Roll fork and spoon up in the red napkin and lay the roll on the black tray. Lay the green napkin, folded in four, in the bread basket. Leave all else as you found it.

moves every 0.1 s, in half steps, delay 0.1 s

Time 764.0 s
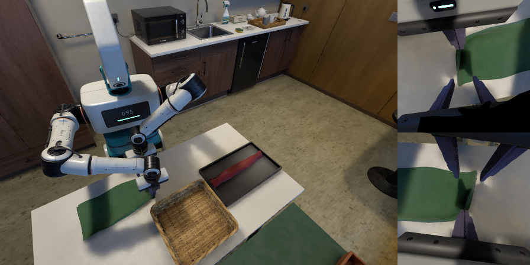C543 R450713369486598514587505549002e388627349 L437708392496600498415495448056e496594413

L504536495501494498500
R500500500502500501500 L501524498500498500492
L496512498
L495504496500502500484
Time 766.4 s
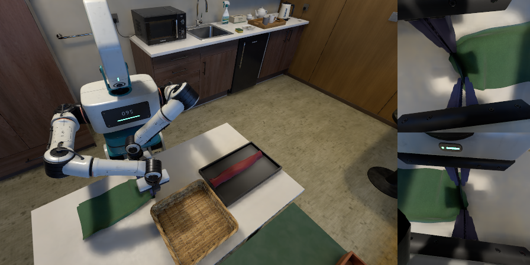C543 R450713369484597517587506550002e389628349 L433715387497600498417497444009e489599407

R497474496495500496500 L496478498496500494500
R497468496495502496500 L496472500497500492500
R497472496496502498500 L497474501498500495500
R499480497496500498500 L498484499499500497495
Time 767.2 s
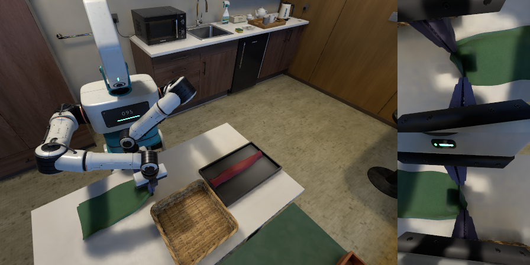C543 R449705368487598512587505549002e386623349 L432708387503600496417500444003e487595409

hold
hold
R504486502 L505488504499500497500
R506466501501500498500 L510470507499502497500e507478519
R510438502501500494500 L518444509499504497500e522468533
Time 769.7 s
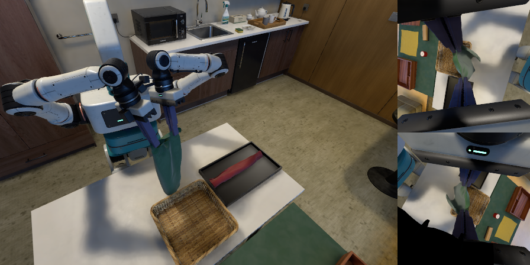C543 R466621364532594490574469440002e373580370 L481626382517594472426531560003e522588449

R520460472489538486500 L547462452489538486500
R528474460492524489500 L544474448492526489500
R534490452495512496500 L542490444494512495500e502506490
R532514451 L536514448497504496500e503508488
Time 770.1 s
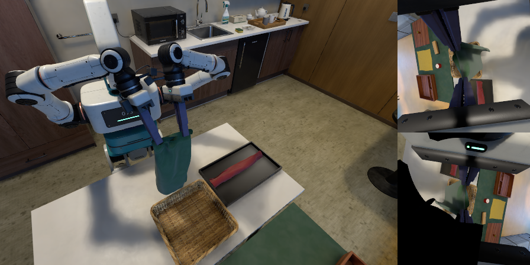C543 R471613357536589473552457426002e375576375 L491618372517590460448542574003e524591448

R525534461 L525534461e508516488
R513546477 L513548477
R506554487 L507554490
R511552485 L511554485
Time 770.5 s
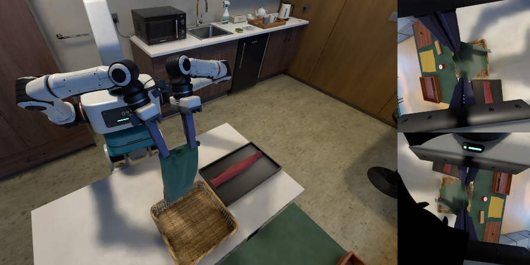C543 R476621348536589472551456426002e380580372 L497626362518589459450544574003e527595446

R518548475 L518550475
R523544465 L523544466
R526542459498500499500 L525542461
R529544458497500496500 L529544456498500499500
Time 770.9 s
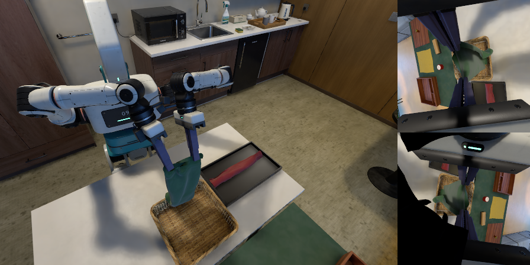C543 R480630343535589472551457425002e382584369 L501635357517590459450544574003e529599444

R529546456497502496500 L531546457496500498500
R530548455495500497500 L529548456495500497500
R529550456495500497500 L529550456495500497500
R527552457 L529552458e502520486
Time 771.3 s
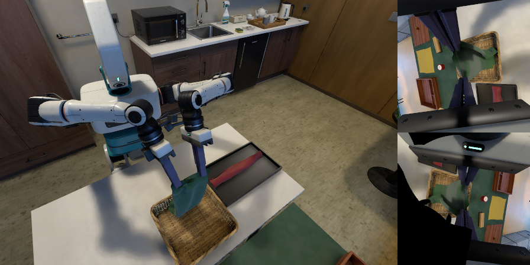C543 R486641334537588470550454426002e388590366 L507646348518589458450546574003e530604440

R527552457497500496500 L529554458497500496500
R526554459495500496500 L528554460495502496500
R525554461 L527556462
R525556461496500498500 L526556464496500498500
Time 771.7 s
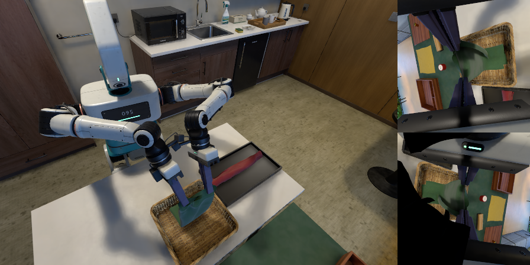C543 R493653324538587468549452427002e393598363 L513658338520587456451548573003e530610436

R525558461496500498500 L526558464
R524556463496500498500 L526558464496500498500
R523554465496502498500 L523554465496500498500
R518542471496502498500 L519542474
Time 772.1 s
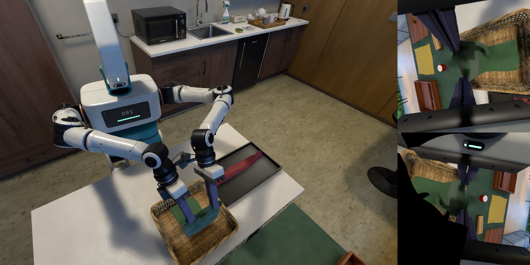C543 R498665316539586467549450428002e400608361 L519670330520586454452550572003e530616432

R514528480 L515530483
R505512489 L507514490498500499500
hold
hold
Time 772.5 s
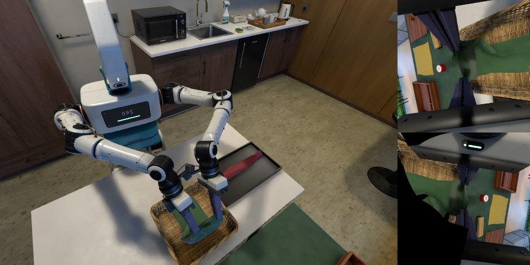C543 R501673312540585466548449429002e404615362 L522678325521586453452551571003e530620429

hold
hold
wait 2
R496488505 L497488507
R491474514 L491474515
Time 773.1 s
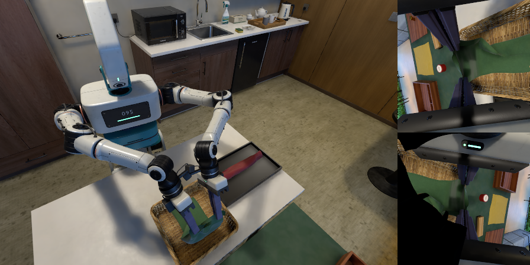C543 R501672312540585466548449429002e404614362 L522677325521586453452551571003e530620429

R481456526502500501500 L483456527502500501500
R475442535 L477444535e500466518
R473436538504500502500 L475436539504500502500
R472434540 L474436541505500503500
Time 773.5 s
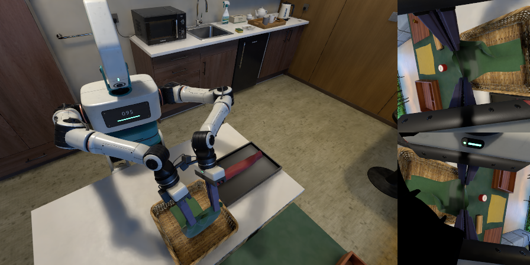C543 R498663317540585466548449429002e399607361 L519668331521586453452551571003e531615433

R474436541504500502500 L474438541
R472436540505500504500e479454517 L472438540504500502500
R471440542505500504500e481458517 L474440541504500502500
R471442542e480462515 L474442541505500503500
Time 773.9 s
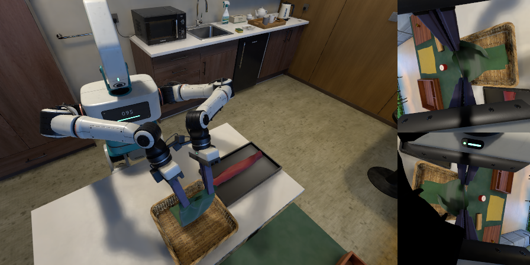C543 R492649325538587468549452428002e393596364 L513654340519587455451548572003e531608438

R472444540504500502500e480468515 L472446540505500503500
R473446538505500503500e483470516 L473446538505500503500
R476448537e486472516 L474448536
R477448534503500504500 L477448534
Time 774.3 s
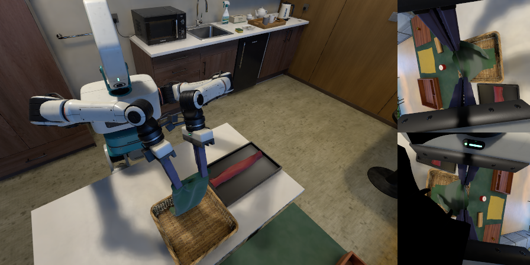C543 R486636335537588471550454426002e388589367 L507641349518589458450545574003e529603441

R480450528 L480450528502500501500
R484454524 L484454524
R487462518 L487462518
R491470514 L492472512
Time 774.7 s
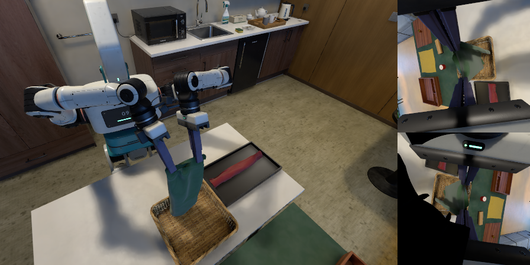C543 R481625341536589472551456426002e385584371 L502630355517589459450544574003e527598443

R495484506 L495486506
L499496502
hold
hold
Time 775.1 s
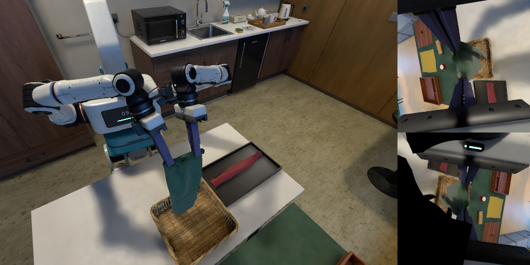C543 R480621343536589472551456426002e384582372 L501626357517590459449544574003e526596443

L500500500
hold
hold
hold
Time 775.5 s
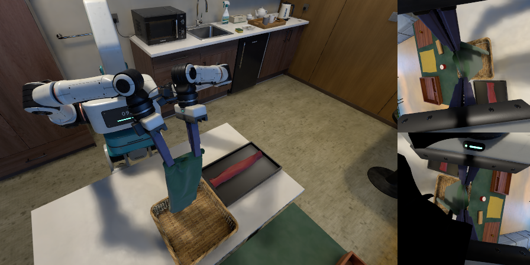C543 R480621343536589472551456426002e384582372 L501626357517590459449544574003e526596443

hold
R500500500
hold
hold
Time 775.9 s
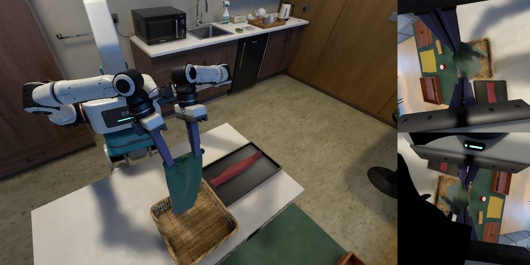C543 R480621343536589472551456426002e384582372 L501626357517589459449544574003e526596443

hold
hold
hold
hold
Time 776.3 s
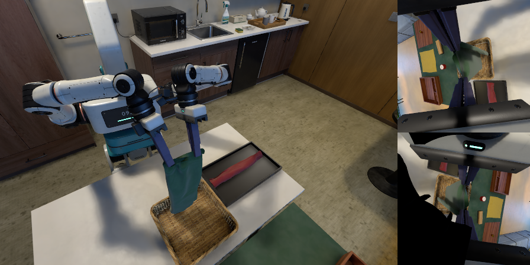C543 R480621343536589472551456426002e384582372 L501626357517589459449544574003e526596443

hold
hold
hold
R500506500 L500492500
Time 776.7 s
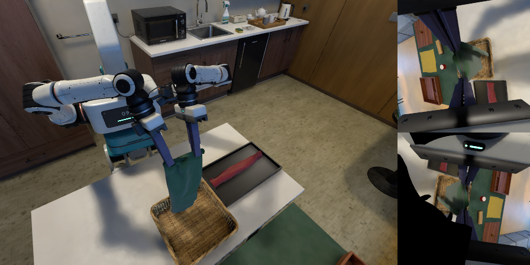C543 R480621343536589472551456426002e384582372 L501626357517589459449544574003e526596443

R500510500 L500482500
R500512500 L500478500
R500510500 L500480500
R500506500 L500488500
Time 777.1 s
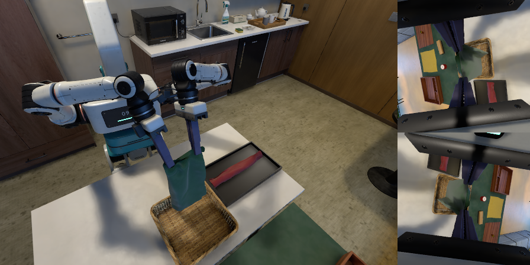C543 R480623343536589472551456426002e384582371 L501623357517590459449544574003e525594443

hold
hold
hold
hold
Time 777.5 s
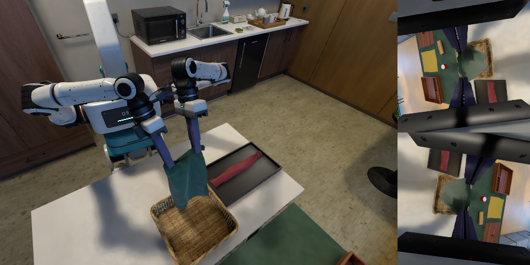C543 R480624343536589472551456426002e384583371 L501622357517590459449544574003e525594443

hold
hold
hold
hold
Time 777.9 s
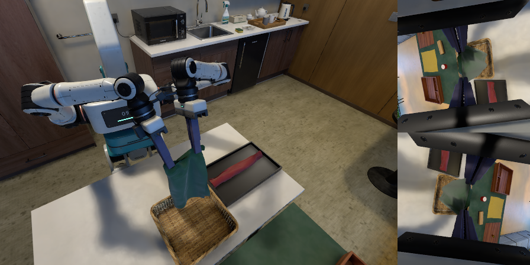C543 R480624343536589472551456426002e384583371 L501622357517590459449544574003e525594443

hold
hold
hold
hold
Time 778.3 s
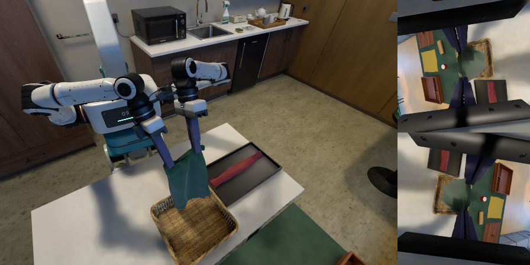C543 R480624343536589472551456426002e384583371 L501622357517590459449544574003e525594443

hold
hold
hold
hold
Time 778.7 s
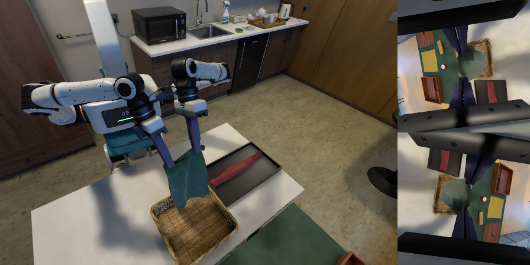C543 R480624343536589472551456426002e384583371 L501622357517590459449544574003e525594443

R500500500500502500500 L500504500
R500498500 L500510500
L502512501
R500498500 L502510501
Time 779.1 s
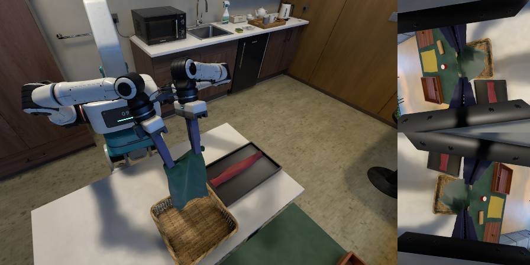C543 R480624343536589472550456425002e384582371 L501623357517589459450544574003e525595443

R500498500 L500508500
hold
hold
hold
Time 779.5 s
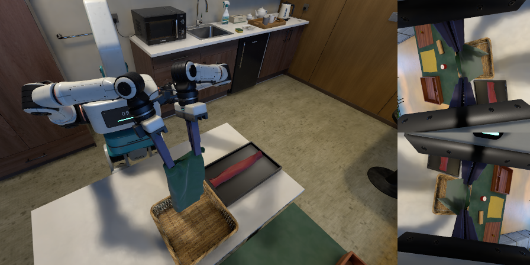C543 R480623343536589472550456425002e384582371 L501625357517589459449544574003e526595443

hold
hold
hold
hold
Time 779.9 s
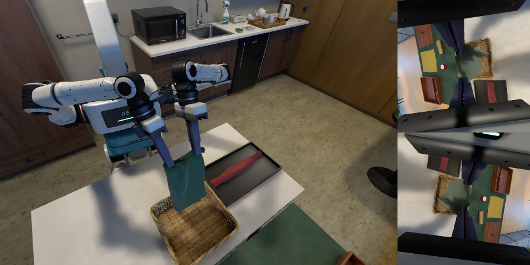C543 R480623343536589472550456425002e384582371 L501625357517590459449544574003e526595443

hold
hold
hold
hold
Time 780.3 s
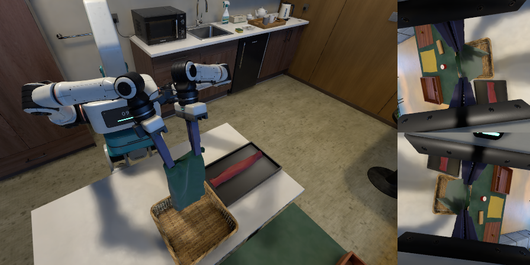C543 R480623343536589472550456425002e384582371 L501625357517590459449544574003e526595443

hold
hold
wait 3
R499500497 L498500499
R493502492 L494498493
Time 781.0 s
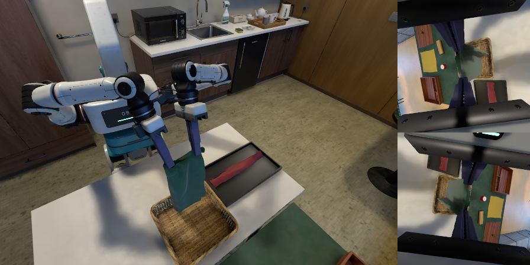C543 R480623343536589472550456425002e384582371 L501625357517590459449544574003e526595443

R487504485 L487498485e487488490
R483506481 L483500481
R479508479 L481498480
R479508479 L481500480
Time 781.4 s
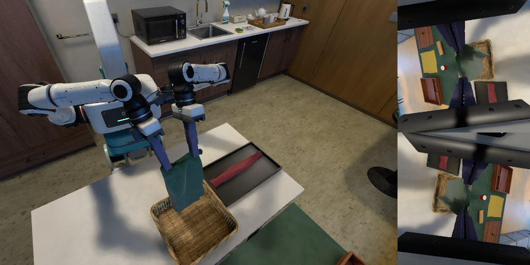C543 R477624340536589472550456425002e380583369 L498624354517590459449544574003e522593440

R482508478 L480500477
R482508478 L482500478
R483510481 L484502482
R487514485 L488508488
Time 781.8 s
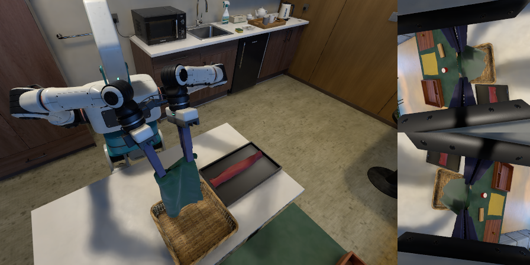C543 R473626335536589472550456425002e377584367 L494624349517590459449544574003e520593436

R493516492 L494514493
R495516496 L498516495
R497518496 L499516497
R499518497 L498516499
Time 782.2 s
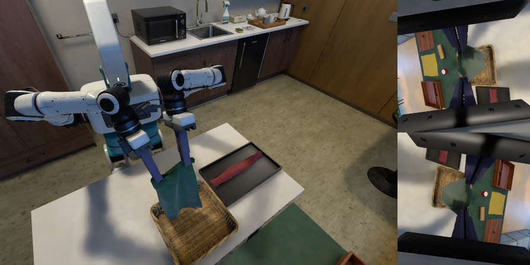C543 R471630333536589472550456425002e375585365 L492628347517589459450544574003e519594434

R499516497 L500516500
R499516497 L500516500
R498518499 L500516500
R502516505 L504516506
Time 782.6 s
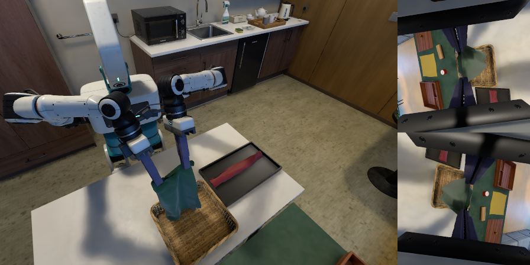C543 R471633333536589472550456425002e374586364 L492631347517590459450544574003e520595434

R503512512 L505514513
R508506521 L508508521
R510500527 L510504527
R510500529 L510504529
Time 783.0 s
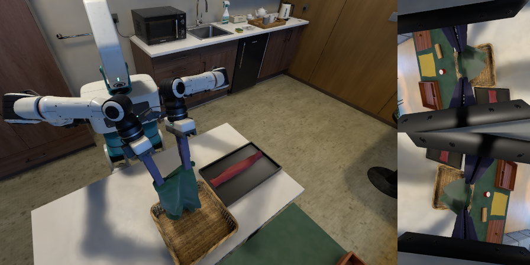C543 R472635335536589472550456425002e374585364 L493634349517589459450544574003e523596436

R509500528 L510504529
R510500527 L510504529
R510498527 L509504528
R510498527 L508504526
